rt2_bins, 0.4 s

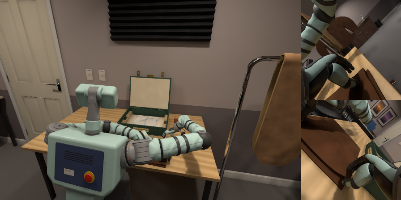R 518 -315 27, 1 4 -100, -2 100 4, 26, tips 13 20 104, 18 59 105, 3 59 105. L 322 -327 28, -1 -33 -95, -9 94 -32, 27, tips 13 -19 105, 17 -58 105, 4 -59 105. Base. Camera -382 -394 703, 90 22 -37, 24 -97 1

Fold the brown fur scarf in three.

0 128 128 150 127 128 127 138 128 124 128 128 131 128 128 131 128 129 129 149 129 128 131 132 128 132 127 128 124 129 128 125 128 128 128 128
